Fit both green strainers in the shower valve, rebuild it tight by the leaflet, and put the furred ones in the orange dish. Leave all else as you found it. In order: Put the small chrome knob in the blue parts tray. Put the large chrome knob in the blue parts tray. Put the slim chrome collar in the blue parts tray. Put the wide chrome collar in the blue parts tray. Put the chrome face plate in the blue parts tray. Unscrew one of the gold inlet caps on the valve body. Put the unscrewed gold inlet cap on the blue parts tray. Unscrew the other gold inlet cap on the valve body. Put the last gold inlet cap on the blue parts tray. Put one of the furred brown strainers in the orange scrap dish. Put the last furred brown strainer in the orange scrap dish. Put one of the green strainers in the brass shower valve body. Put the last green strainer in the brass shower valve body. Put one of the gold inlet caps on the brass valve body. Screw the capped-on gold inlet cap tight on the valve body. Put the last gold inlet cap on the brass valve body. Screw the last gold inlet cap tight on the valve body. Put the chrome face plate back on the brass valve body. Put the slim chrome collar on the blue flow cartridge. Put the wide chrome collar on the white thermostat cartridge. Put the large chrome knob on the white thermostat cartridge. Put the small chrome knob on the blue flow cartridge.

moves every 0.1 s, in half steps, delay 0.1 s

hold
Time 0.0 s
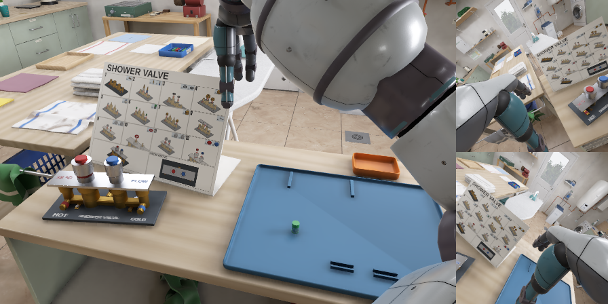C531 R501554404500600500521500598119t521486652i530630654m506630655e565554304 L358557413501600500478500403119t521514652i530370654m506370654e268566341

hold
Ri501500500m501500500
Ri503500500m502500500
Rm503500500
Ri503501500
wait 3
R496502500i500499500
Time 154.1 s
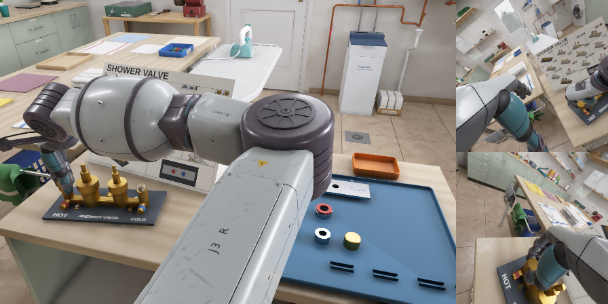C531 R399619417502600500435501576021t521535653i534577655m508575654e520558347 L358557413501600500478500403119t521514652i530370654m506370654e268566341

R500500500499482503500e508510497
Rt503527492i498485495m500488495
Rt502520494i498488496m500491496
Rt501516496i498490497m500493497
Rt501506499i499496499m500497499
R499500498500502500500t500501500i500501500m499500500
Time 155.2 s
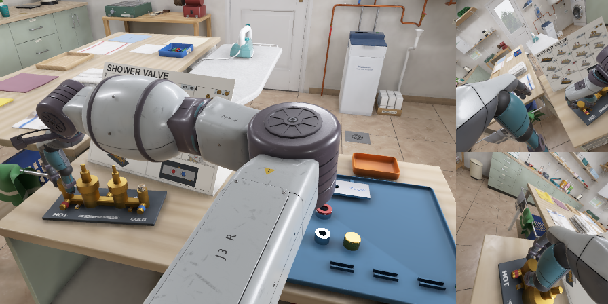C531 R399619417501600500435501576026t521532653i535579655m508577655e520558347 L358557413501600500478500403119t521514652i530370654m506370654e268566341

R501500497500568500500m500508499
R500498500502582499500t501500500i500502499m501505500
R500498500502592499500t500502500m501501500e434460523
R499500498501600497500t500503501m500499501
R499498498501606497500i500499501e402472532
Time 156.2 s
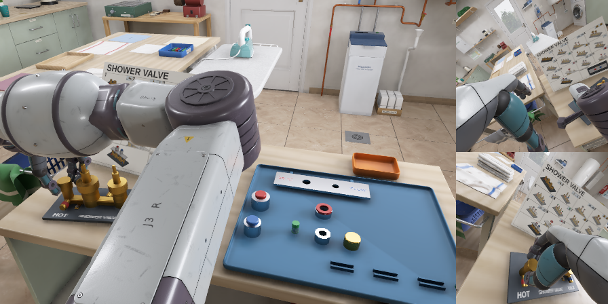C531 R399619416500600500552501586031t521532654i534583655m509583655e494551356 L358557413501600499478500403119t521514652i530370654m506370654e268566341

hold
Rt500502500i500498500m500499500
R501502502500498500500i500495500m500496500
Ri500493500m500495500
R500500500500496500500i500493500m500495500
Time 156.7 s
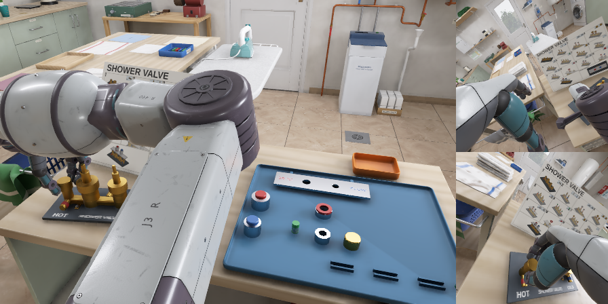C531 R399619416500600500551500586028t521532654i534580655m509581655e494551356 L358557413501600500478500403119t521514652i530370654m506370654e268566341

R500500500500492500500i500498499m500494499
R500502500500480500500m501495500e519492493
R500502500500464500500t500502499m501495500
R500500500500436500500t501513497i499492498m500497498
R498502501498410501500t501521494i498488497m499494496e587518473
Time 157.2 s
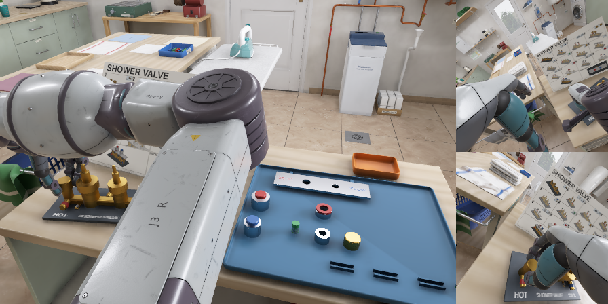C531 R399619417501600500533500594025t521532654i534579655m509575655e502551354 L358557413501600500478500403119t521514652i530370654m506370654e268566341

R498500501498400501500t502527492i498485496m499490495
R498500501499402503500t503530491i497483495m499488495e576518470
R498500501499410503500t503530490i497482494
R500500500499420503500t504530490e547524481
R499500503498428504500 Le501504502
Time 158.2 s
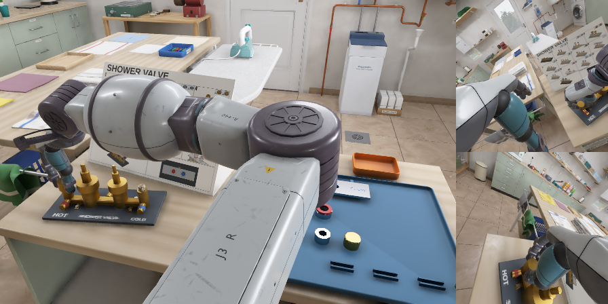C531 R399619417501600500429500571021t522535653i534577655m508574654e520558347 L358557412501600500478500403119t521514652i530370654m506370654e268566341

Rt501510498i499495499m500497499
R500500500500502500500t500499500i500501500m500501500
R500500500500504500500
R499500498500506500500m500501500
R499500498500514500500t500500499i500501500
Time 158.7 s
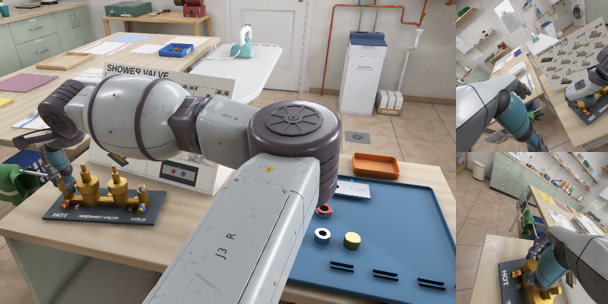C531 R399619417500600500432500573025t521532654i535579655m508576654e520558347 L358557413501600500478500403119t521514652i530370654m506370654e268566341

R499500498500524500500t500498500i500502500m500502500
R499500498500546500500t501496500i500505500m500505500e485496507
R499500498500568500500t501496500i500504500
R501500497500582500500t500499500m500504500
R502500499501592497500t500503500m500503500e437464524
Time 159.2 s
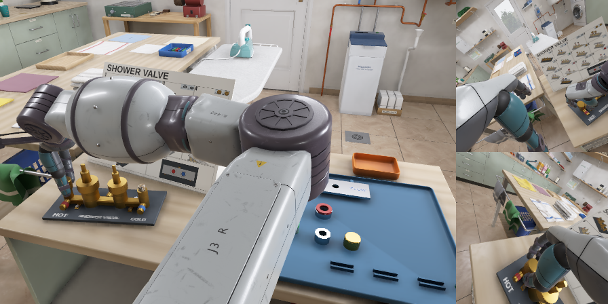C531 R399619416499600499472501596034t522528653i535584655m508581654e515555349 L358557413501600500478500403119t521514652i530370654m506370654e268566341

R500500500501600497500i499500499m501502500e412464530
R498498501501606497500t500503500i499499499e397468533
R499500498502600496500
R501498497501562494500
hold
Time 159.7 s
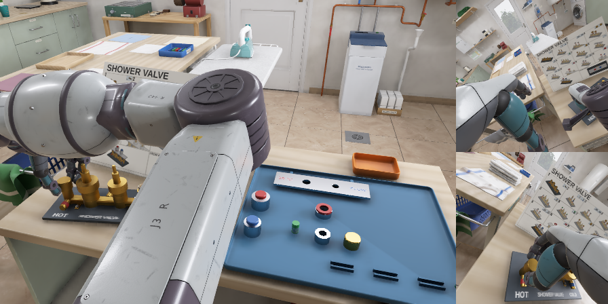C531 R399619416499600500550500587031t522532653i534583654m509583654e495550356 L358557413501600499478500403119t521514652i530370654m506370654e268566341

R503500501501504497500
hold
R500500500
Ri500499500m500499500
Ri500496500m500496500
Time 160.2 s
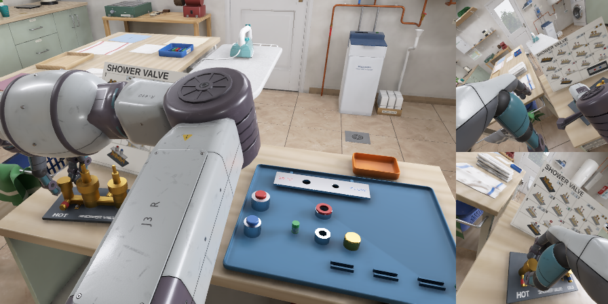C531 R399619416500600500551500586031t522532653i534583654m509583654e494550356 L358557413501600500478500403119t521514652i530370654m506370654e268566341

R500500500500498500500
R500500500500494500500i500496500m500496500
R500500500500490500500i500496500m500496500
R500500500500480500500i500498500m500496500e519492493
R500500500498462501500i500501500m500496500
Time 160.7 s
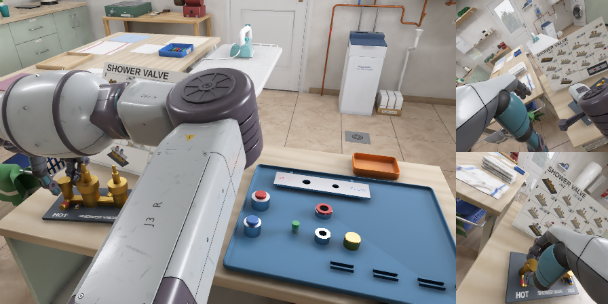C531 R399619416501600500544499590026t522532653i534579655m509577654e496549355 L358557413501600500478500403119t521514652i530370654m506370654e268566341

R498500501498432501500t500508498i499497499m500498499
R500502500498410501500t501519495i499491497m500494497e586522476
R500500500499402503500t502527492i498486496m499490495
R498500501499406503500t502529491i498485495m499488494e573512470 Le501498502
R498500501499414503500i498485495m499488495
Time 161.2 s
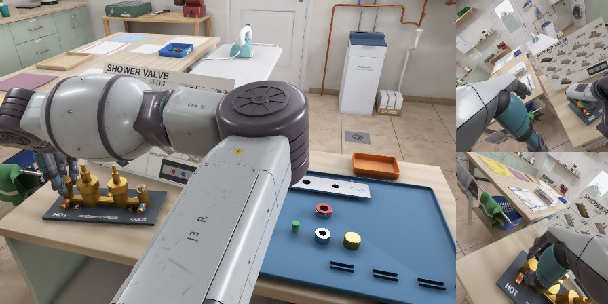C531 R399619417502600500472501596022t522535653i534578654m509576653e514553349 L359557413501600500478500403119t521514652i530370654m506370654e268566341

R498500501499422503500t503528491e540520484
R499500503499428503500
R499500503499454503500
R499500503499482503500
hold
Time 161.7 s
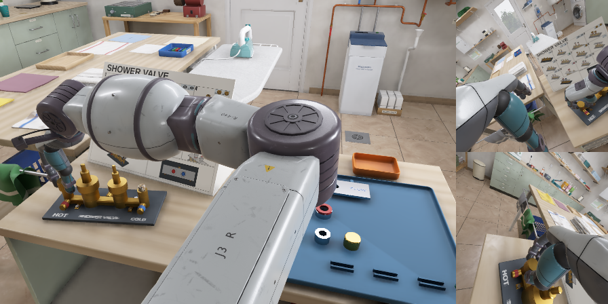C531 R399619417501600500429500570021t521535653i534578654m509575654e520558347 L359557413501600500478500403119t521514652i530370654m506370654e268566341

hold
R498500501498502501500t503523493i498488496m500491496
Rt501509498i499496499m500496499
R498500501500504500500t500499500i500501500m499500500
R498500501500508500500m500501500
R500500500500516500500i500501500
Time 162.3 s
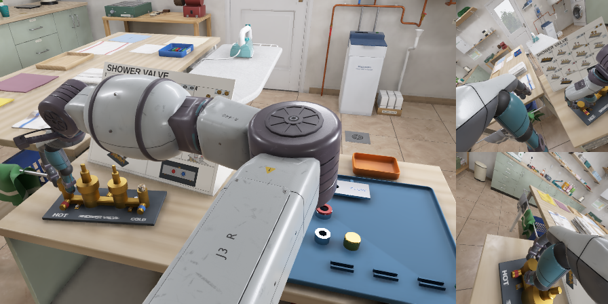C531 R399619417500600500430500572025t521532653i535579654m508576654e520558347 L358557413501600500478500403119t521514652i530370654m506370654e268566341

R500500500500526500500t500501500i500501500m500501500
R501500497500548500500t500499500i500503500m500503500e484484505
R499500498500570500500
R499500498502582499500
R499498498501592497500t501500500e432468524
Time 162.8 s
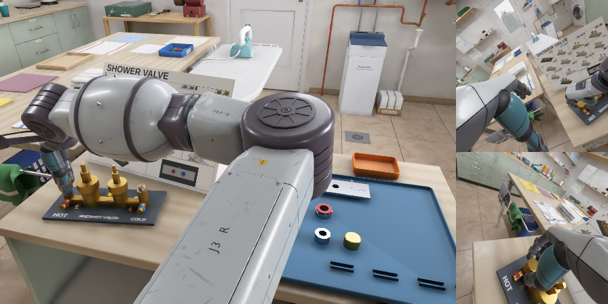C531 R399619417499600499465501594029t521531653i535581654m509579654e515554349 L358557413501600500478500403119t521514652i530370654m506370654e268566341

R501500497501598497500t501501500i500501500m500503500e414466529
R500500500501604497500i499501500
R500498500502598496500t500501500e401484530
R499498498502562496500t500501500
Rm500501500
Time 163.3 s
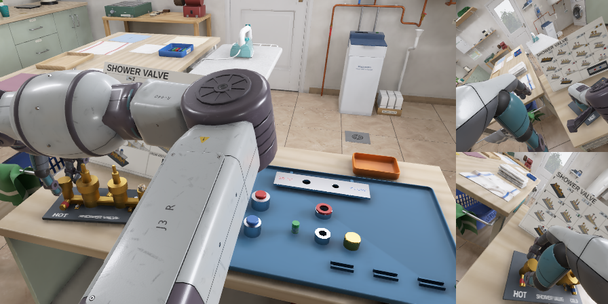C531 R399619416499600500550500587030t522532653i534583654m509582654e495549355 L358557413501600500478500403119t521514652i530370654m506370654e268566341

hold
R503500501
R501500502499500498500
Ri500501500
Ri500497500m500497500
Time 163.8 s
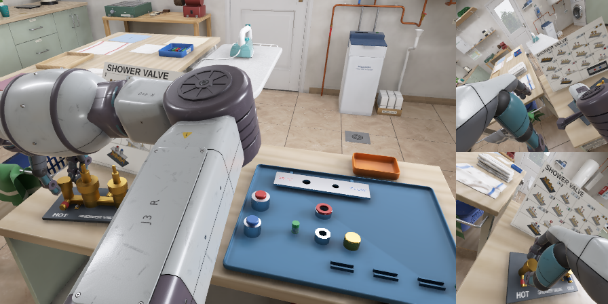C531 R399619416500600500551500586031t522532653i534583654m509583654e494549356 L358557413501600500478500403119t521514652i530370654m506370654e268566341

Ri500496500m500496500
R500500500500498500500
R500500500500494500500i500496500m500496500
R500500500500484500500i500501500m500496500
R500500500500472500500i500501500m500496500e530498491
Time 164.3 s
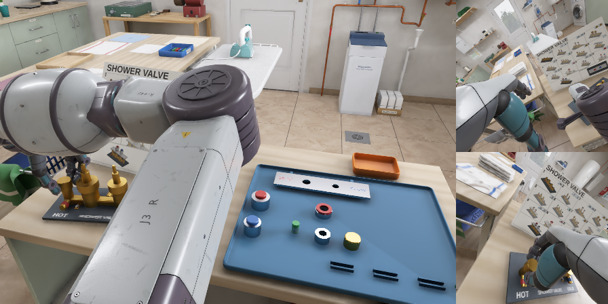C531 R399619416501600500546500589026t522532653i534579655m509577654e495549355 L358557413501600500478500403119t521514652i530370654m506370654e268566341

R500502500500448500500t500502500i500499500m500501500
R498502501498420501500t501513497i499493498m500497498e579512475
R498498501498404501500t502523494i498488497m500492496
R500494500499402503500t502530491i498486496m500487495e583518470
R501492502500408504500t502528491e568510473
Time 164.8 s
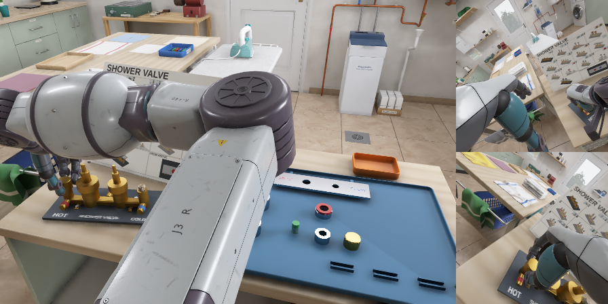C531 R399619416502600499488501599023t522535653i533578654m509577654e512552350 L359557413501600500478500403119t521514652i530370654m506370654e268566341

R499492503500418504500t502528491i498485496m499487495e553518478
R499492503499424503500e539532487
R499492503499440503500i498486495e523534495
R499492503499468503500e511518498
R499492503e502502499
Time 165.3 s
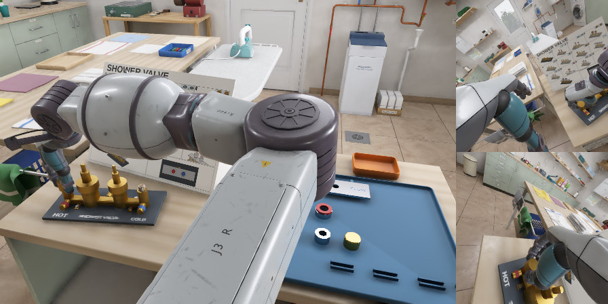C531 R399619417501600500430501571022t522534653i534577655m508576654e520557347 L358557413501600500478500403119t521514652i530370654m506370654e268566341

Le500498500
hold
hold
R499496503498502501500t501516496i498492498m500493498
R499500503t500502500i500499500m500499500
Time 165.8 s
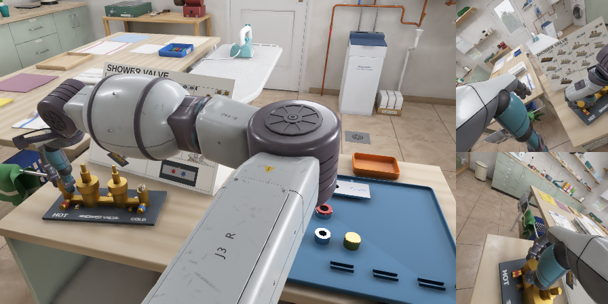C531 R399619417501600500429500570022t521534653i534577654m508575654e520558347 L358557413501600500478500403119t521514652i530370654m506370654e268566341

R499500503500504500500t500499500i500501500m500501500
R501500502500506500500
R500502500500514500500t500500499i500501499m500501499
R500502500500528500500i500501500m500501500
R499502498500550500500t500498500i500504500m500504500e485510510
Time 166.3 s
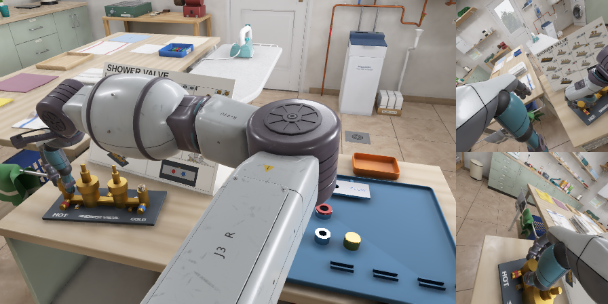C531 R399619417500600500435500576026t521531653i534579654m509577654e519557347 L358557413501600500478500403119t521514652i530370654m506370654e268566341

R501500497500572500500t500497500m500503500e473520517
R501502497502586499500t500498500i500502500
R499500498502596499500t500501500i500501500m500503500e430476528
R499500498501602497500t500503500
R499498498501608497500i499501500e398474534
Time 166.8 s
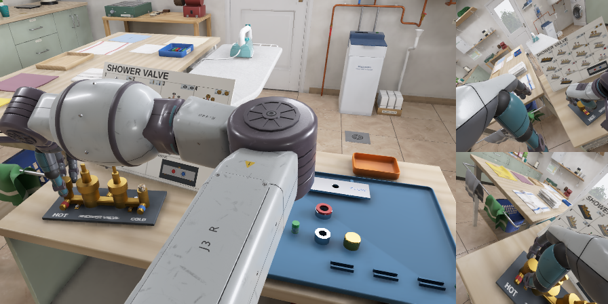C531 R399619417499600499501501600032t521530653i534582654m509581654e507556353 L359557413501600499478500403119t521514652i530370654m506370654e268566341

R499500498502594496500t500502500
R499500498501554494500
hold
hold
hold
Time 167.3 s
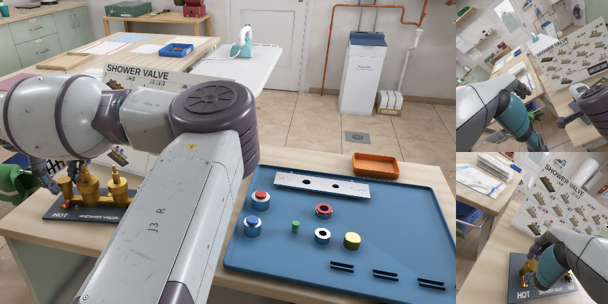C531 R399619416500600500552500586031t521532653i533583654m509583654e495555357 L358557413501600500478500403119t521514652i530370654m506370654e268566341

Rt500501500
Rt500502500
Rt500505500i500496500m500497501
R500500500500498500500t500501500m500496501
R500500500500496500500i500495500m500496500
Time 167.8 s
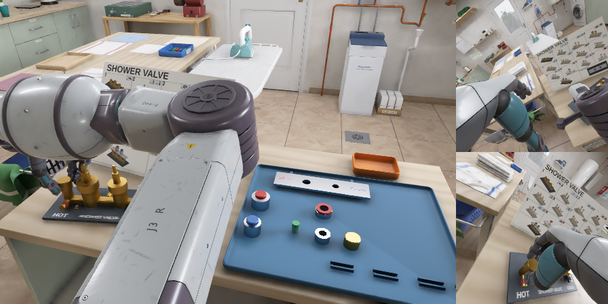C531 R399619416501600500551500586028t521533654i533581655m509581655e495554357 L358557413501600500478500403119t521514652i530370654m506370654e268566341

R501500502500494500500i500501500m500494500
R500500500500482500500i500501500m500494500
R500500500500468500500e530498491
R500502500498442501500t501511498i500495499m500497498
R498502501498414501500t502522494i499489497m500493495e583514473
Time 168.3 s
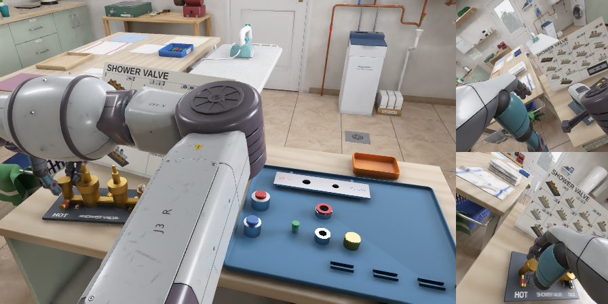C531 R399618417501600500535500594026t522532654i534581655m509576655e501555355 L358557413501600500478500403119t521514652i530370654m506370654e268565341

R498500501499402503500t503531490i498485496m500488494
R498494501499404503500m499487494e579514468
R499492503499410503500i498486496m499486494e560502471
R497492502499418503500t502529490e548516479 Le499498498
R498492504499424506500m500487494e533532488
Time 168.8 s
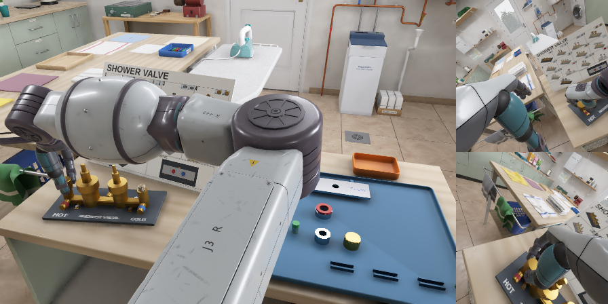C531 R399618417502600500454501589021t522535653i534578654m508576654e518558348 L358557413501600500478500403119t521514652i530370654m506370654e268565341

R498492504499446506500
R498492504499476503500
hold
hold
R498496501t501527491i498489496m499489495
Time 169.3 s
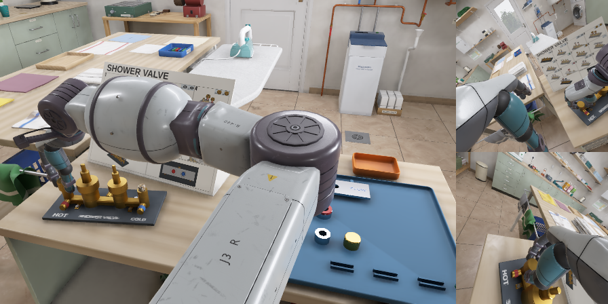C531 R399618417501600500429501570021t522535653i534577654m509575654e521562348 L358557413501600500478500403119t521514652i530370654m506370654e268566341

R498500501500504500500t500512497i499495498m500495498
R498502501t500499500i500501500m501500500
R498500501500506500500m500501500
R498500501500516500500i500501500
R499502498500528500500t501500500i500501500m500501500
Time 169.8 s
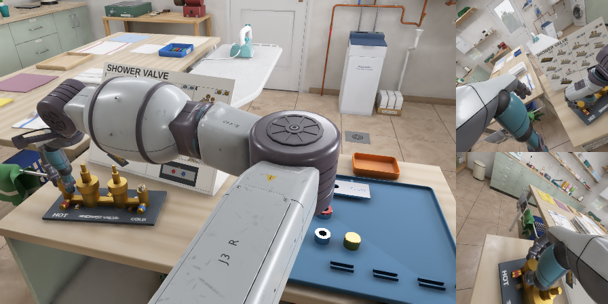C531 R399618417501600500432500573025t522532654i534579654m509577654e520561348 L358557413501600500478500403119t521514652i530370654m506370654e268566341

R499502498500550500500t500499500i500502500m500502500e485494507
R499500498500572500500t501497500i500504500m500504500
R499500498500586500500m500504499e451472520
R499498498502596499500i500502500m500502499
R501500497501604497500t500502500m500502500e415470531
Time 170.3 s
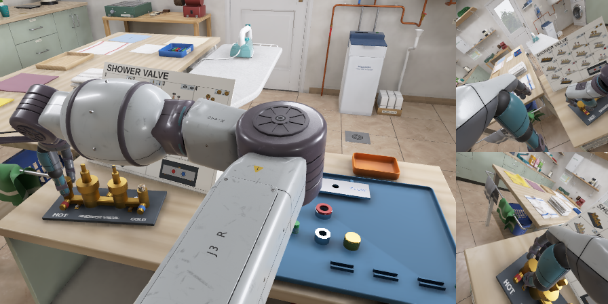C531 R399619417499600499482501598032t522529654i534583654m509581654e511557351 L358557413501600500478500403119t521514652i530370654m506370654e268566341

R500500500502608496500t499503500e398476534
R500500500502594496500i499500500m500502501
R499502498501554494500
hold
hold
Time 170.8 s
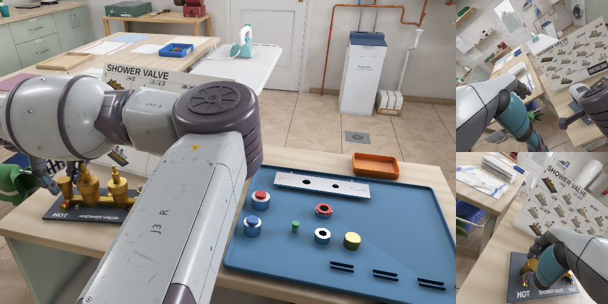C531 R399619416500600500551500586031t521532654i534583654m509583655e495554357 L358557413501600499478500403119t521514652i530370654m506370654e268566341

hold
R500500500500500500500
Rt500503500m500499500
Rt500506500i500496500m500495500
Rt500502500
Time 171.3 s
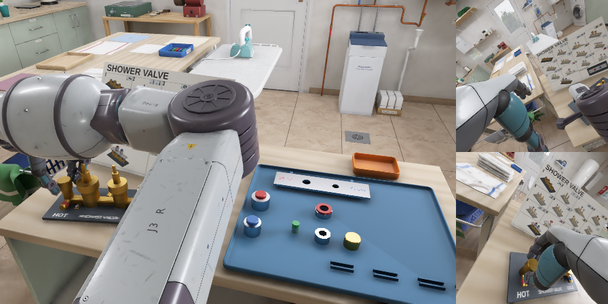C531 R399619416500600500551500586028t521533654i533582654m509582655e494554357 L358557413501600500478500403119t521514652i530370654m506370654e268566341

R501500502500496500500i500496500m500495500
R501502502500492500500t500505499i500499500m500499500e510494496
R500502500500482500500t501517496i499495499m500495498e517494494
R500500500500470500500t502528492i499490497m500491496
R501500502500442500500t503532489i498486495m499487494e557506482
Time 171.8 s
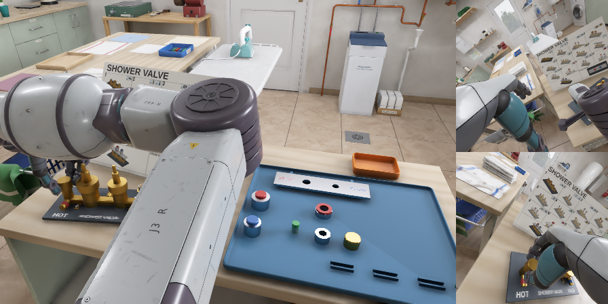C531 R399619416501600500543500590024t522535654i533580655m509578655e498554355 L358557413501600500478500403119t521514652i530370654m506370654e268566341

R502502503498414501500
R500498504499402503500m499486494e589522469
R500496504499404503500i498486496m500487495e579512468
R500494504499410503500e563508472
R499492506499418503500
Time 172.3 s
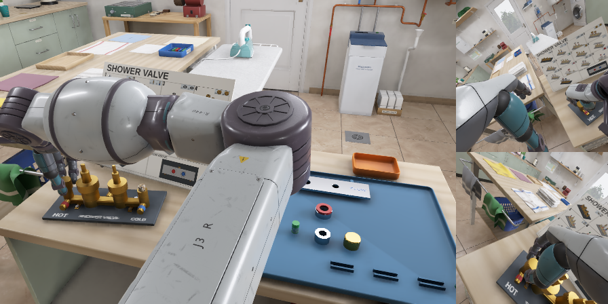C531 R399619416502600500469501595021t523536653i534579654m508577654e516557349 L359557413501600500478500403119t521514652i530370654m506370654e268566341

R499492506500424504500
R498492504500446504500e520530494
R498494504500474504500t501531489e508510497
hold
hold
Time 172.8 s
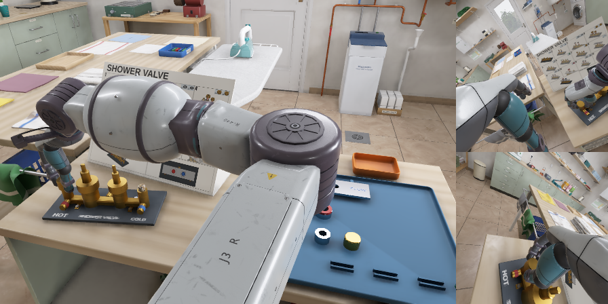C531 R399618417501600500429500570021t523536654i534579654m508577654e521561347 L359557413501600500478500403119t521514652i530370654m506370654e268566341

R498488504
R498478504
R497462502
R497458499
R500468500t500530489
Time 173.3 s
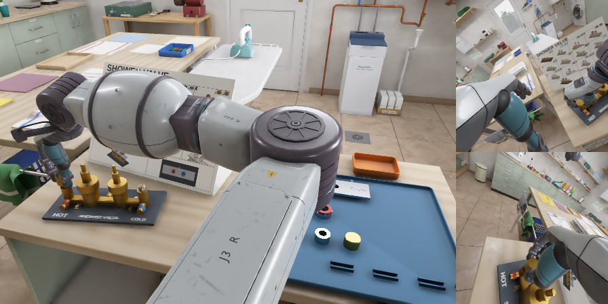C531 R398613417500600500429500571021t523536653i534579655m508577654e520559347 L358557413501600499478500403119t521514652i530370654m506370654e268566341

hold
hold
hold
R500474500499506498500
R503450498500512500500e498462494
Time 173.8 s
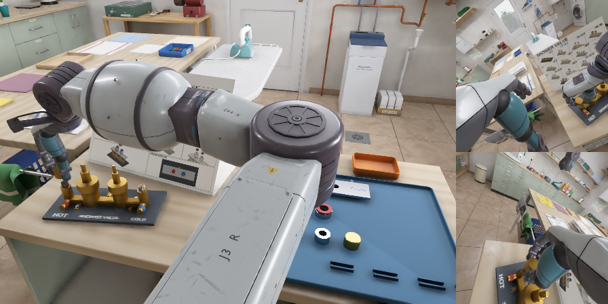C531 R399610417500600500429500571021t521537653i534579655m508578654e520557347 L358557413501600500478500403119t521514652i530370654m506370654e268566341

R527438494500516500500e514452481
R558450491500520500500
R589466491500522500500
R606490487500524500500e570490450
R614500489500524500500e574498445
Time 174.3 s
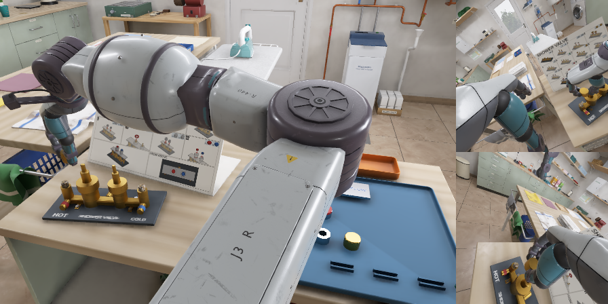C531 R412598415500600500442500582021t521537653i534579655m508578654e531550338 L358557413501600500478500403119t521514652i530370654m506370654e268566341

R613500487500522500500e574500441
R612502485497522499500e572500437
R610502486497522499500e564502440
R611502488499524498500e563502436
R613506487499524498500e559506436
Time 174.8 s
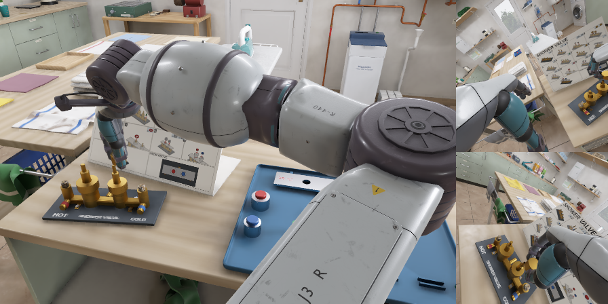C531 R442599413500600500461500592021t521537653i534579655m508578654e550550322 L358557413501600500478500403119t521514652i530370654m506370654e268566341

R612512485499522498500e558512435
R611512488500522500500e552512436
R612516485499524498500e551516434
R612514485499524498500e548518434
R610514486499522498500e542512435
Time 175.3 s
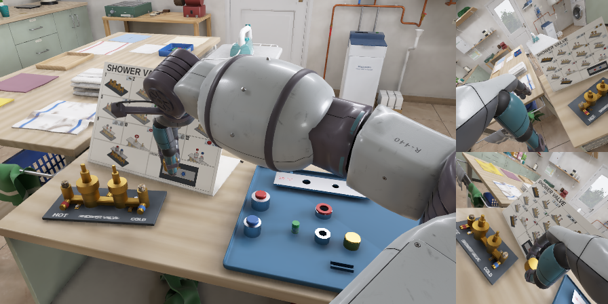C531 R471602409500600500482500598021t521537653i534579655m508578654e564555305 L358557413501600500478500403119t521514652i530370654m506370654e268566341

R611514488499522498500e539510435
R611514488500524500500e536516437
R610514486500524500500e532520439
R612514485499522498500e527516442
R612514485499522498500e526514441
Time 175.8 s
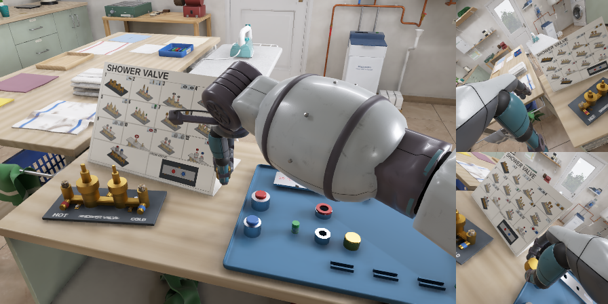C531 R500606406499600500502500600021t521537653i534579655m508578654e574559288 L358557413501600500478500403119t521514652i530370654m506370654e268566341

R611512488501524497500e524514442
R610514486502524499500e520518447
R610514486500524500500e516514451
R613514487499522498500e515510453
R613512487499518498500
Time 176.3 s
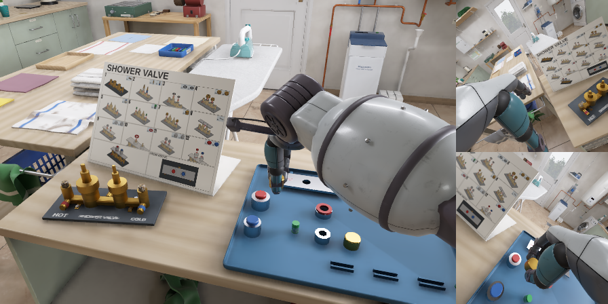C531 R530609403499600500523500597021t521537653i534579655m508578654e579563274 L358557413501600500478500403119t521514652i530370654m506370654e268566341

R610514486499514498500
R610514486
R610518486502504499500e511516457
R600536489e510514460
R582554490e507514470
